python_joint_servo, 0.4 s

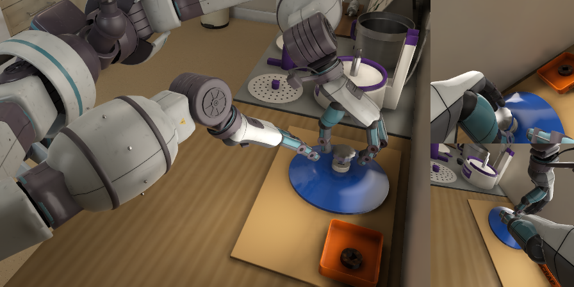R joints -37 112 91 131 87 -63 27, 616 -171 69, 1 -1 -100, 76 64 0, 35, tips 73 128 92, 38 177 120, 6 190 126. L joints 147 27 -96 104 71 -79 79, 783 -55 90, -1 -1 -100, -100 4 1, 55, tips 22 -20 153, 30 -96 154, 6 -96 155. Torso joints 229. Base. Camera 785 -791 676, -29 71 -64, 93 38 -1
right.servo_j([-0.645, 1.961, 1.587, 2.292, 1.513, -1.107, 0.476])
right.gripper.move(0.035)
right.move_thumb(0.073, 0.128, 0.092)
right.move_index(0.038, 0.177, 0.120)
right.move_middle(0.006, 0.190, 0.126)
left.servo_j([2.573, 0.466, -1.674, 1.818, 1.245, -1.375, 1.371])
left.gripper.move(0.055)
left.move_thumb(0.022, -0.020, 0.153)
left.move_index(0.030, -0.096, 0.154)
left.move_middle(0.006, -0.096, 0.155)
torso.move(0.229)
base.move(0.000, 0.000, 0.000)

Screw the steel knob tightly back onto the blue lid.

right.servo_j([-0.645, 1.960, 1.587, 2.294, 1.512, -1.106, 0.477])
right.move_index(0.037, 0.177, 0.119)
left.servo_j([2.617, 0.259, -1.739, 1.642, 1.370, -1.813, 2.084])
left.gripper.move(0.056)
left.move_middle(0.006, -0.096, 0.154)
